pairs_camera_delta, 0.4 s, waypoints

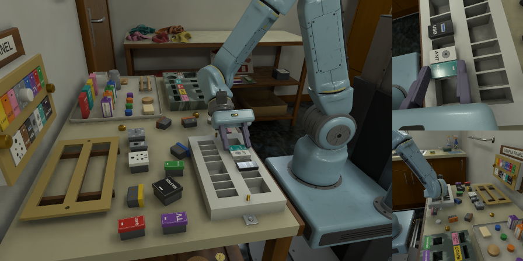R 79 36 647, 14 91 -39, -98 8 -16, 43. Camera 388, 2 -87 -48

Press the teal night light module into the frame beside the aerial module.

position x=+0 y=+1 z=+0 rotation rx=+0.3 ry=-0.9 rz=+0.7 grip=+15
